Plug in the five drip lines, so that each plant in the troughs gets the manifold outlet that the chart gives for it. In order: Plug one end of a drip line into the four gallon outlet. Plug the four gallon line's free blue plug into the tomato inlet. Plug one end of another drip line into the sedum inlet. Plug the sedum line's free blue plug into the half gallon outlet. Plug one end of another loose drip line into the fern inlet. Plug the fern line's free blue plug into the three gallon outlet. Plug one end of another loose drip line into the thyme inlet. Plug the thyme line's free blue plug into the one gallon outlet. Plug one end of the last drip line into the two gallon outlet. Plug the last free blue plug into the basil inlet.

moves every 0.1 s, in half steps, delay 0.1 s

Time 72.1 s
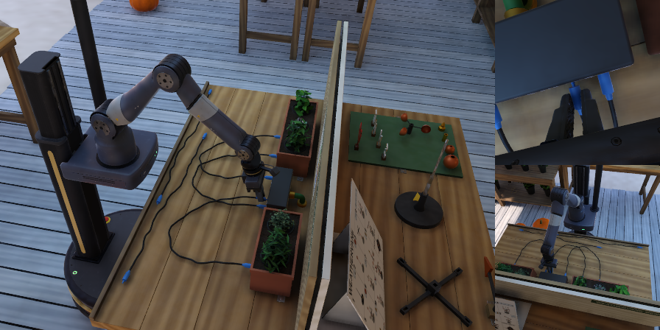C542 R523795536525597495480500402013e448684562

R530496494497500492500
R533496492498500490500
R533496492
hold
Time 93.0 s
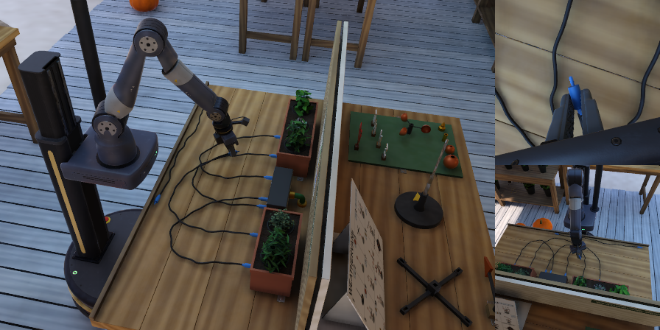C542 R497789589524597510536500407012e430667584

R550508414498538501500
R555512416499540498500
R562516424499540498500
R563520434500538500500
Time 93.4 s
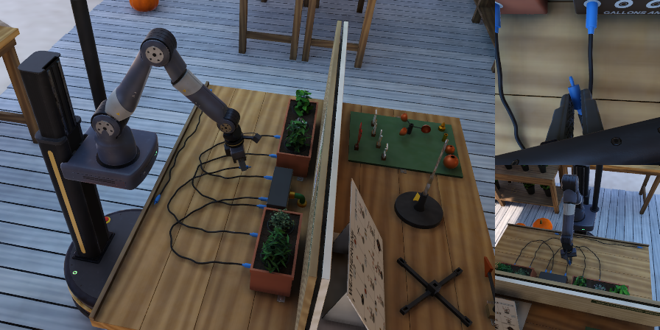C542 R508791570525597503508500400012e438672577

R556520454498534501500
R542516474497528499500
R522508490499516498500
hold
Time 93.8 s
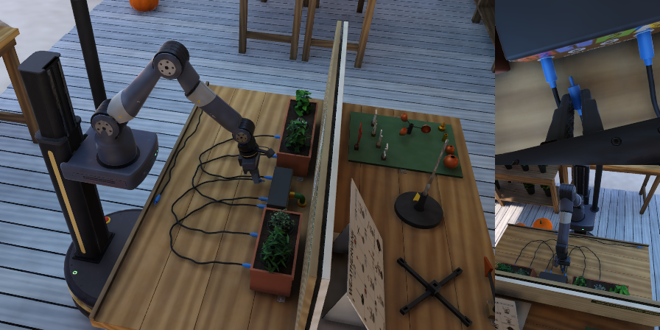C542 R519795560525597496485500401012e447680574

R498498501
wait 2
R497498499
R496498499
hold
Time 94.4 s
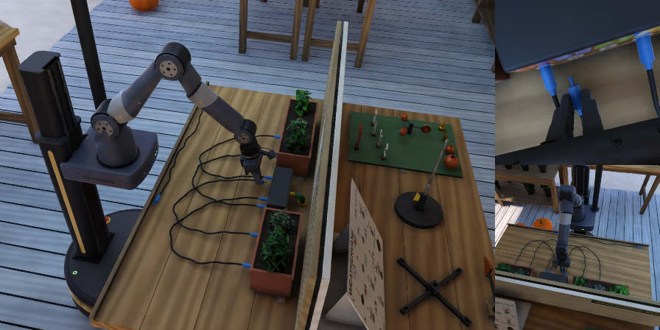C542 R521796559525597495480500402012e447680573

hold
R498498501
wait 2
R505498490
R510496481
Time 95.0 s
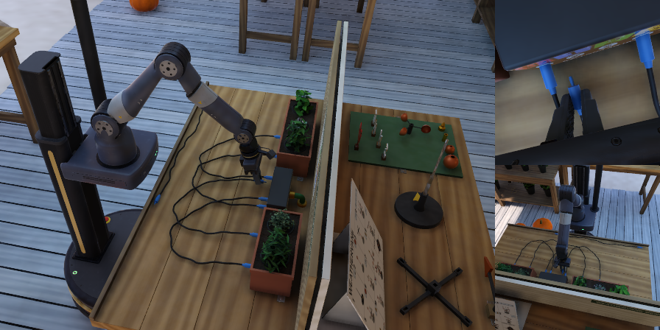C542 R521796559525597495481500402012e447680574

R512498481500502500500
R514498484
R514498491
R515498495
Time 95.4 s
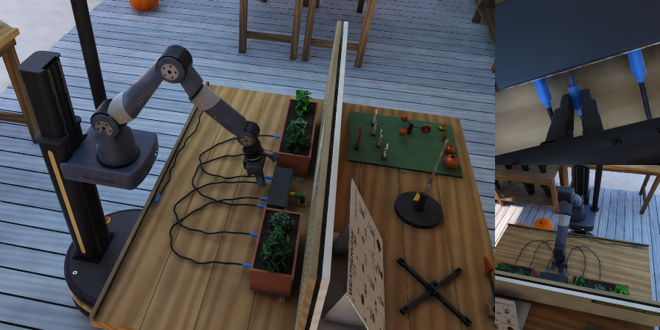C542 R524796555525597495480500402012e449682572

R516498496499500498500
R519498495499500496500
R521498494
R523498494500500494500
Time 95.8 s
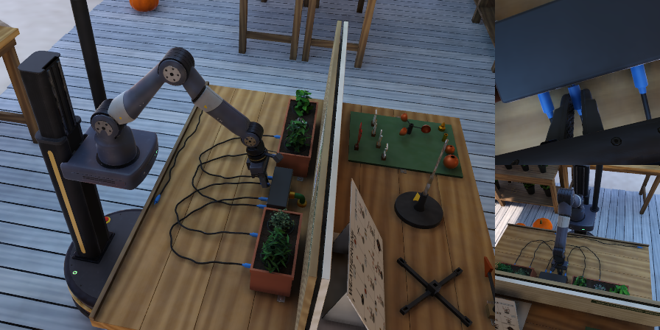C542 R527796555525597495480500402012e450684571

R528498494499500492500
R530498494
R525498493
hold
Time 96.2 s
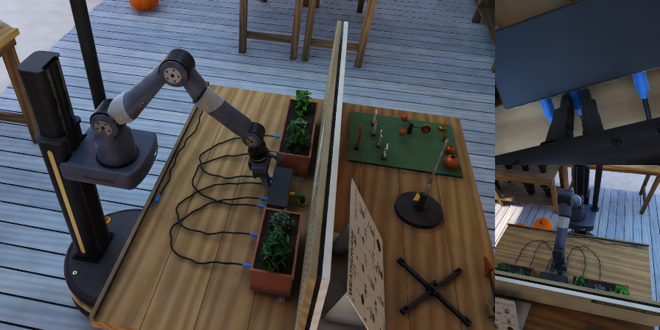C542 R528796555525597495480500402012e451685571

R525498493
hold
R521498494
R509498497498500494500
R496498499499500498500
R494498500
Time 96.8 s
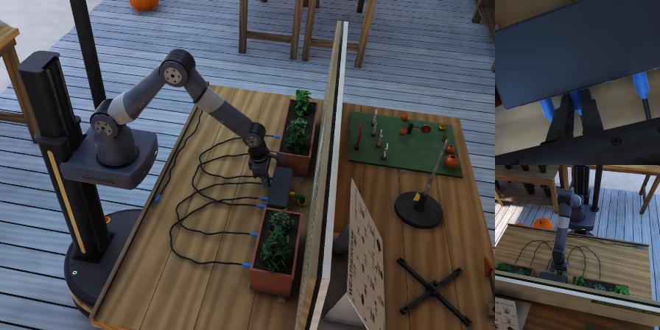C542 R528796555525597495480500402012e451685571

hold
hold
R496498499500500500512
hold
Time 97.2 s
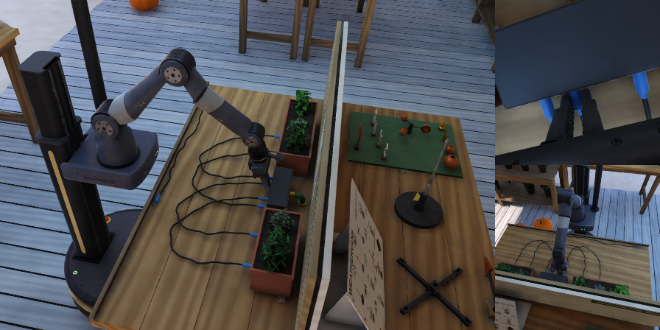C542 R528796555525597495480500402012e451684571

hold
hold
hold
hold
R477484502
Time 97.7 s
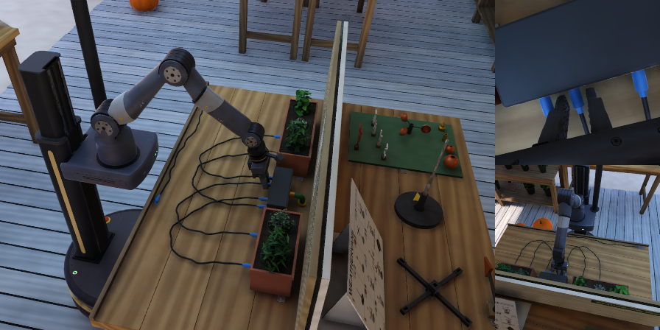C542 R528796555525597495480500402024e451684571

R455470506500502500500
R440462505500512500500
R434468500500522500500
R428472496500532500500
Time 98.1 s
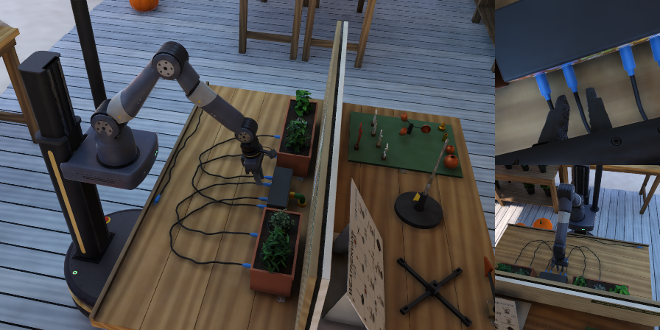C542 R520791555525597494476500403024e444678572

R426476495500536500500
R425482493500538500500
R424486491500538500500
R421490488500538500500
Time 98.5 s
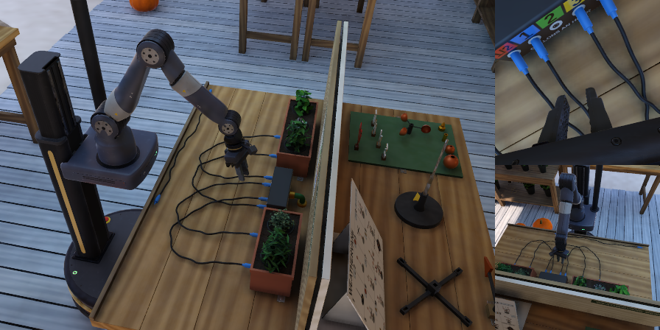C542 R505786555523597488453500412024e433669575

R423494487501538502500
R422496486501538502500
R422498486498538501500
R424500485498538501500
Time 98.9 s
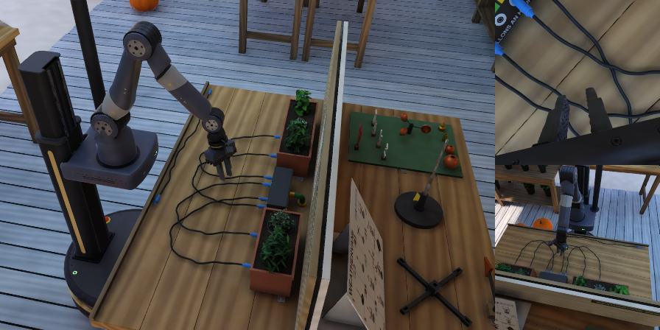C542 R488785552519597482430501429024e424664576

R422502486500538500500
R422502486501538502500
R422500486501538502500
R423502487500538500500
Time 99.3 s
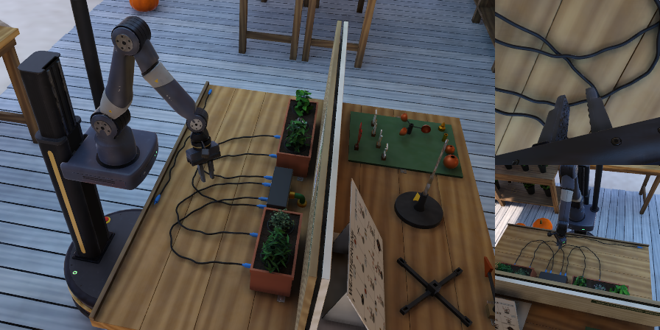C542 R472785549513597477413500451024e416661576

R422502486500538500500
R423504487500538500500
R422506486500538500500
R425508487501538502500
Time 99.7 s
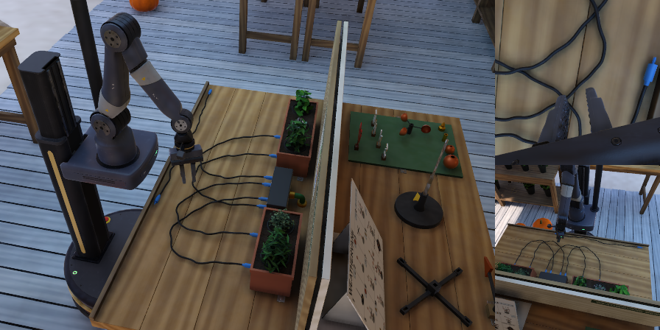C542 R455786546506597475402501478024e409658577

R427510486499536503500
R425514487498538501500
R426516489500538500500
R437520491500534500500
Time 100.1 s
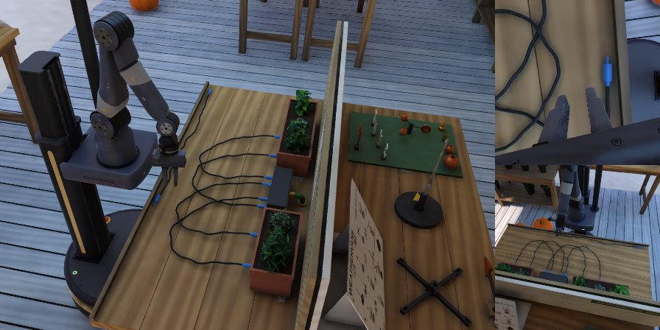C542 R439788544499597474400500506024e404657576

R450520492500528500500
R471512496501516502500
hold
hold
